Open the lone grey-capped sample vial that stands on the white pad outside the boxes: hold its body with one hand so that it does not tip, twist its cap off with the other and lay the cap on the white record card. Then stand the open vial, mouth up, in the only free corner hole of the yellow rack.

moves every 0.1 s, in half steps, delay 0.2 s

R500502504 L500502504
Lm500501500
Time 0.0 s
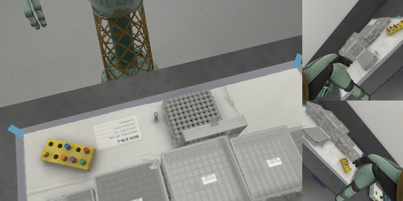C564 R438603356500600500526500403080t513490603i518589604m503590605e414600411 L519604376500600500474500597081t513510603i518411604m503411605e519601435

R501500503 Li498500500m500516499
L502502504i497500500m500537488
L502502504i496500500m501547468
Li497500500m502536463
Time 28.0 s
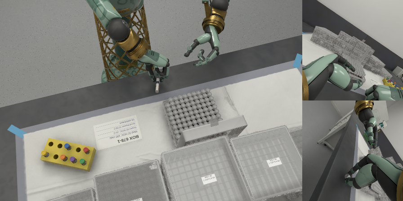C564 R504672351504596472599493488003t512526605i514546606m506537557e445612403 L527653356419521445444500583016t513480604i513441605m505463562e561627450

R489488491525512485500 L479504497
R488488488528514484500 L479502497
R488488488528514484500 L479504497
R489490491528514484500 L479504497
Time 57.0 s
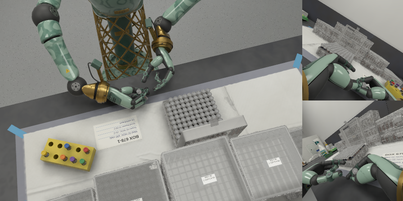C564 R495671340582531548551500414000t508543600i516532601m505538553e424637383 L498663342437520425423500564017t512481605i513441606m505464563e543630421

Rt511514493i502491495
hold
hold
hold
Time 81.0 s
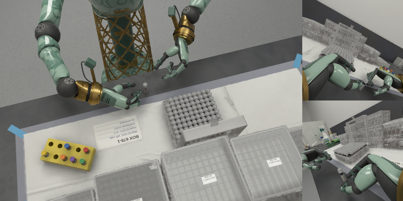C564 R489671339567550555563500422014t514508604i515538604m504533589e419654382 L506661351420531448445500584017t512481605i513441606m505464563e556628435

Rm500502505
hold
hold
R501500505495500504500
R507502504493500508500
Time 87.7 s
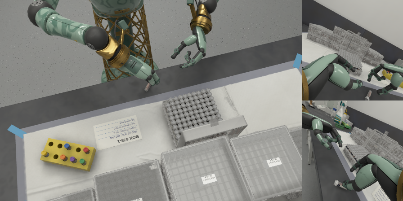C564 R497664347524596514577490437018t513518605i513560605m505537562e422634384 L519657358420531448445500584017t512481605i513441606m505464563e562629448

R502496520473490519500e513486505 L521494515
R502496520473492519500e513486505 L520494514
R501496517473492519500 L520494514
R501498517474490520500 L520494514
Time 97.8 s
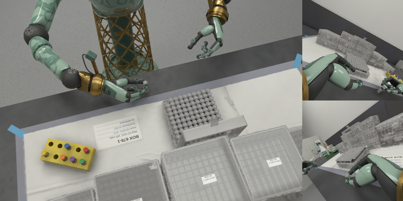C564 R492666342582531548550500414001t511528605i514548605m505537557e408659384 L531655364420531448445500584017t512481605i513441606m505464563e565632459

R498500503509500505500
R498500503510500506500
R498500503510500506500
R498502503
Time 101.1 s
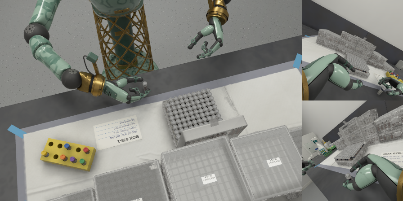C564 R492667342581531550550509414017t512519605i513560605m505537562e409657383 L530655364420531448445500584017t512481605i513441606m505464563e565632459

R489508498485492514500 L438514479510494487500
R496506502481490516500 L433516479509492485500
R500506504481490519500 L436516478509492485500
R500506504481490519500 L436516478510492487500
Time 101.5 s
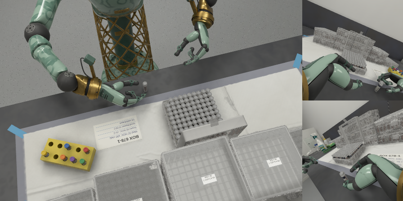C564 R489669340576540551553506416017t512519605i513560605m505537562e410656383 L519658359426541447442500581017t512481605i513441606m505464563e559622451

R502506504480490518500 L437516476510494487500
R502508504480490518500 L440520471506496490500
R500508504481492519500 L446522470
R501506505486492515500 L458520473
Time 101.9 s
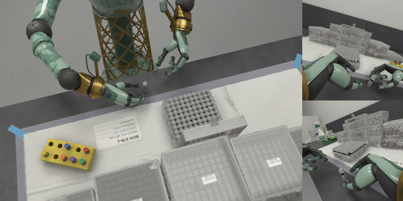C564 R489671340565558549559502419017t512519605i513560605m505537562e414652382 L506662353433552447437500578017t512481605i513441606m505464563e544611437

R501504505489494510500 L470516480500500500500
R501500505491498507500 L485508491
hold
R500500507500500500500 L500500504
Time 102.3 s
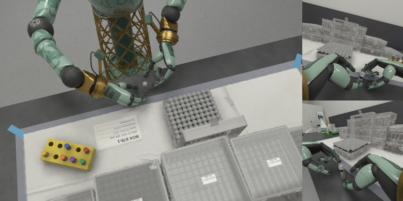C564 R489673340556569546563500422017t512519605i513560605m505537562e416649382 L497667347434553447437500578017t512481605i513441606m505464563e534612428

R499500506
Rt504502500i504498500m499495502
Ri505497500m499499506
Rm499500506
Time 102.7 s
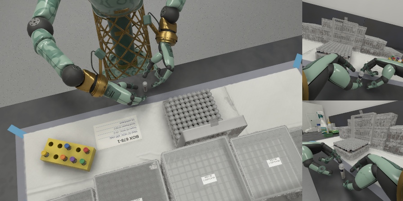C564 R489673340556569546563500422016t512519605i513560605m505537562e416649382 L497667347434553446437500578017t512481605i513441606m505464563e534612427

Rm500501507
Rm500500506
Rm500499505
Rm500499505
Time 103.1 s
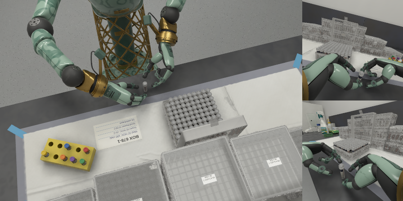C564 R489673340556569546563500422013t516520605i518557605m505535570e416649382 L497667347434553446437500578017t512481605i513441606m505464563e534612427

Rm500499505
Rm500499505
Rm500500505
Rm500500505
Rm500500505
Rm500500505
Rm500500505
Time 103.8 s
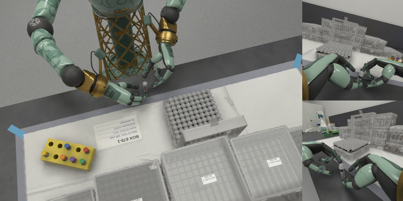C564 R489673340556569546563500422012t516521605i518557605m505534582e416649382 L497667347434553446437500578017t512481605i513441606m505464563e534612427

Rm500501505
R500500507m500501505
R502500508m500502505
Rm500502505
Rm499502505
Rm500502505
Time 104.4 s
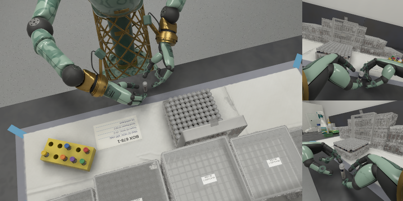C564 R489673340556569546563500422012t516521605i518557605m505535591e416649382 L497667347434553446437500578017t512481605i513441606m505464563e534612427

Rm500502505
Rm500502504 Lt504498500i505503500m500503504
Rm500501502 Lm500501506
Lm500501506
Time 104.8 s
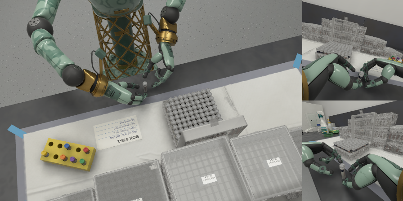C564 R489673340556569546563500422013t516521605i518557605m504538597e416649382 L497667347434553446437500578017t512481605i513441606m505464563e534612427

Lm500500506
Lm500501505
Lm500501505
Lm500501505
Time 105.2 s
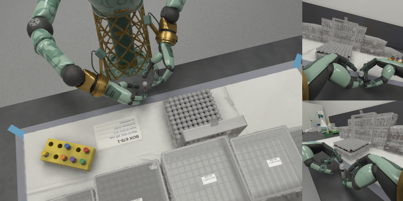C564 R489673340556569546563500422014t516521605i518557605m504539599e416649382 L497667347434553446437500578013t516480605i518443606m505465570e534612427

Lm500501505
Lm500501505
Lm500500505
Lm500500505
Lm499500505
Lm499499505
Lm500499505
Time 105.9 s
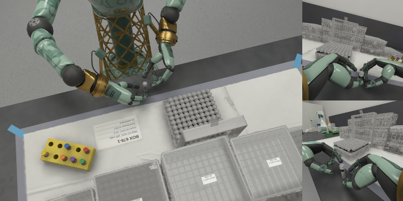C564 R489673340556569546563500422014t516521605i518557605m504539599e416649382 L497667347434553446437500578012t516480605i518444606m505467582e534612427

Lm500499505
L503500502m500499505
Lm500499505
Lm500498505
Lm500498505
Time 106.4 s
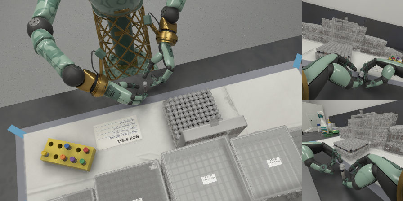C564 R489673340556569546563500422014t516521605i518557605m504539599e416649382 L498667347434553446437500578013t516480605i518444606m504466590e534612427

L501500503m500498505
Lm500500501
hold
hold
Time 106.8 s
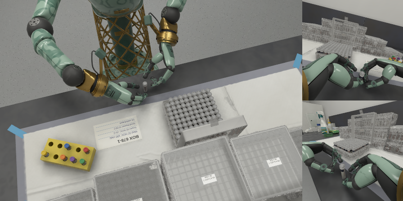C564 R489673340556569546563500422014t516521605i518557605m504539599e416649382 L498667347434553446437500578013t516479605i518444606m504463597e534612427

hold
hold
hold
hold
hold
hold
hold
Rm500499498
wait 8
R505500508 L496500500
R510500511 L491498495
R511500513 L490498494
R509500512 L489500496
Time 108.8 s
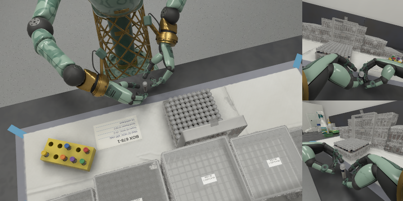C564 R490673341556569546563500422013t516521605i518557605m504538597e416649382 L497667347434553446437500578013t516479605i518444606m504464596e534612427

R505498510 L490500497
R504498509 L494500499
R502500508499500502500 L496500500
R503500507
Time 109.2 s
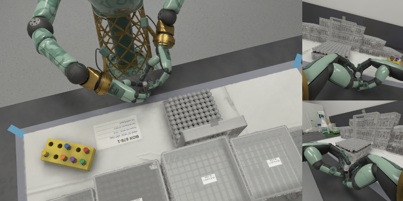C564 R492673342556569546563500422013t516521605i518557605m504538597e416648382 L495667345434553446437500578013t516479605i518444606m504464596e532612425

hold
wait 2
Lm500501498
hold
hold
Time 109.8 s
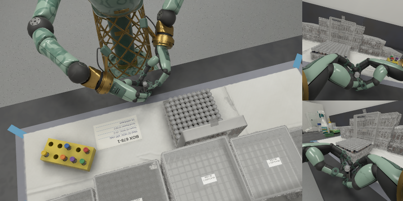C564 R492673342555570546563500422013t516521605i518557605m504538597e417648382 L495667345434553446437500578013t516479605i518444606m504465595e531612425

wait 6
R500500507 L499498502502498501500
Re508512498 L498498499
R500500507499500497500
L499500502
R500498504500500500500
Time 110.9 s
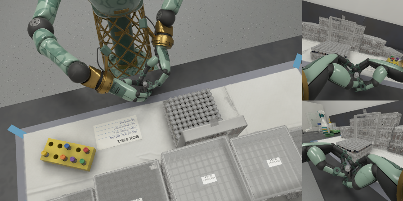C564 R492673343556570546563500423013t516521605i518557605m504538597e416649382 L494667344434553446436499577013t516479605i518444606m504465594e530612425

hold
hold
Lt500493500i500505500
R500500504 Lt500492500i500508500
hold
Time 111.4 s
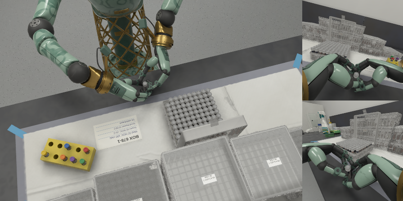C564 R493673343556569546563500423013t516521605i518557605m504538597e416649382 L494667344434553446436499577013t516479605i518444606m504465594e530612425

hold
hold
Lt499497499i500502499
Lt499496499i500502498
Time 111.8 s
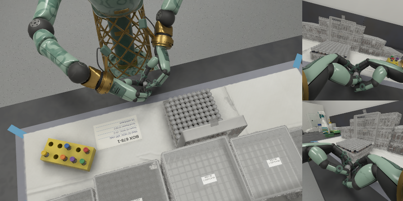C564 R493673343556569546563500423013t516521605i518557605m504538597e416649382 L494667344434553446436499577002t516472605i518450606m504465594e530612425

Lt499494498i500501498
Li500502498
Li499502499
Lt501496499i499504500m500501500
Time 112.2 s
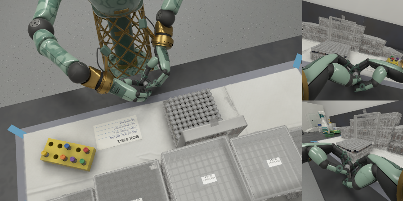C564 R493673343556569546563500423013t516521605i518557605m504538597e416649382 L494667344434553446436499577001t515471605i518450605m504465594e530612425

hold
hold
Lt501502501i501502500
Rt500504500i500497500 Lt501503501m500499501
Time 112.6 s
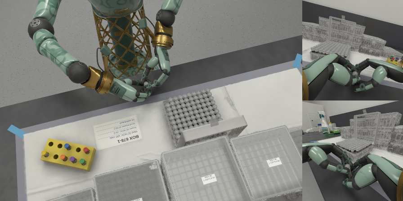C564 R493673343556569546563500423013t516521605i518557605m504538597e416649382 L494667344434553446436499577000t515470604i517450605m504466594e530612425

Rt500508500i500492500 Lt501503501i501503499
Ri500492500 Li500504499m500499500
Lt501499500
Lt500496499i499502499
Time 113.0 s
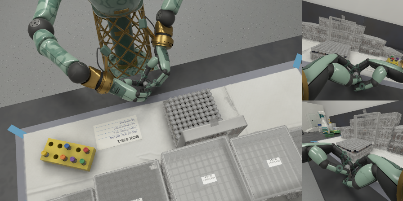C564 R493673343556569546563500423009t516524605i518554606m504538597e416649382 L494667344434553446436499577002t516473605i518451606m504465594e530612425

Ri500498500 Lt500494498i499500499
Rt499502499i500497499 Lt499493497i498499499
Rt499503499i500496499 Lt498493497i498498500m500501500
Rt499504499 Lm500501501
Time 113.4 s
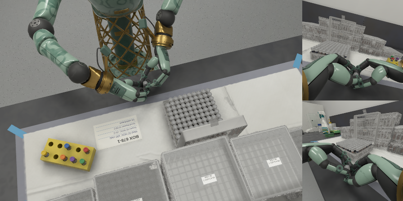C564 R493673343556569546563500423002t516528605i518549606m504538597e416649382 L494667344434553446436499577001t517472605i518452605m504465594e530612425

Ri500496498 Lt497496499i500501501
Rt499504499m500500501
Ri499495498
Rm500499501
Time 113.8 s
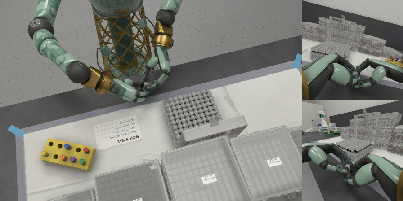C564 R492673343556569546563500423001t516529605i518548606m504538597e416649382 L494667344434553446436499577000t516469604i516449606m504466594e530612425

Lt502503501i502504498m500499499
Lt503504502i503504498m500498499
L498500503t504504502
L496500502t502502501i501503498m500497500
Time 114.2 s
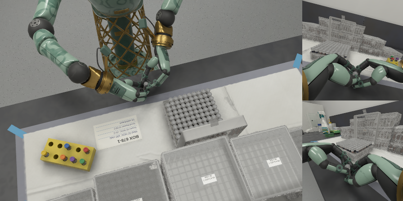C564 R493673343556569546563500423001t516529605i517548605m504537598e416649382 L494667344434553446436499577000t515470604i517450606m504466594e530612425

L495500504t499499499i500501499m500499501
Lt498497499i498500500m500500502
L498500503t498497499i497498502m500502503
Lt497496498i497500501m500504502
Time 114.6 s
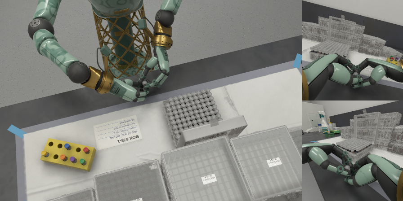C564 R493673343556569546563500423000t515529605i517547605m504536598e416649382 L494667344435553446436499577003t518473606i520453604m504464593e529612424

Lt497494498i497501501
Rt502505500i501499501m500503499 Lt496494498m500502500
Rt503507500i501498501m500504499 Lt497494498i500503500m500500498
Rt503509499i501497500 Lt498494498i502504498m500496498
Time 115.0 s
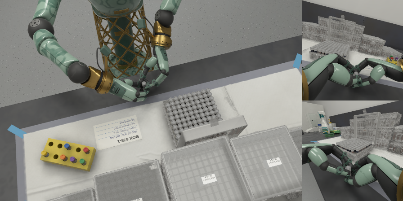C564 R492673343556569546563500423000t515529605i517547605m504536598e416649382 L493667344435553446436499577000t516471605i516450606m504467595e529612424

Rt503510498i500495499m500500501 Lt500495499i504500499m499493500
Rt502510497i500494498 L501500503
Rt501508496m500498500
Lt503506502i501501499m500504500
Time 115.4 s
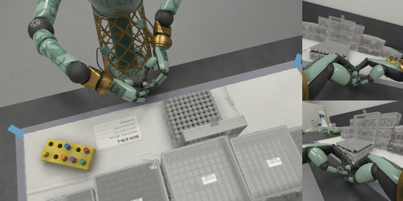C564 R492673343556569546563500423000t517532605i519549607m504539597e416650382 L493667344434553446436499577000t514468604i517449606m504465593e529612424

Lt504510502i501501499m501506500
Lt505513502i502501499m500508499
Rt500497501m500500501 Lt501504501
Rt499493502m500501502 Lt498498500m500500499
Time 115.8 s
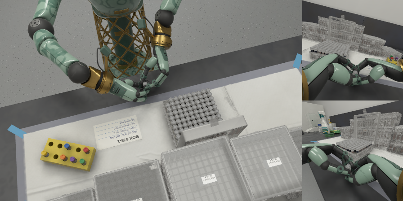C564 R493673343556569546563500423000t516534604i520549607m504537597e416649382 L493667344435553446436499577001t517471605i520449605m504465595e529612424

Rt498491503 Lt497494499i501500500m500497500
Rt499494502m499503503 Lm500496500
Rt501500500m499505504 Lt499494499i498502500
Rt501504499m498506504 Li496504500
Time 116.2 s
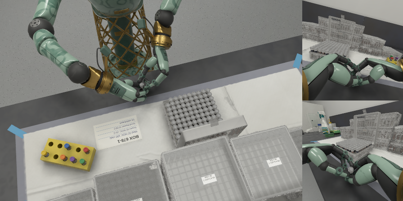C564 R493673343556569546563500423000t515530605i519547606m504536597e416649382 L493667344434553446436499577004t517475606i522449605m504468593e529612424

Rm499506503
Rm500505501
Rm501502499 Li499501500
Rm501498497
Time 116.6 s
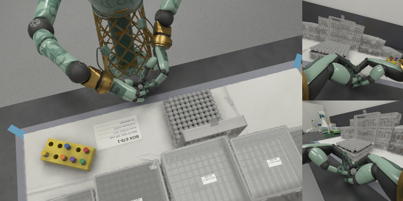C564 R492673343556569546563500423000t515530605i519546606m503539599e416649382 L493667344434553446436499577000t516469605i519452605m504465594e529612424

Rm501495496
Rm500494497
Rm500495499
Rt500502499m500497502 Lt499499500
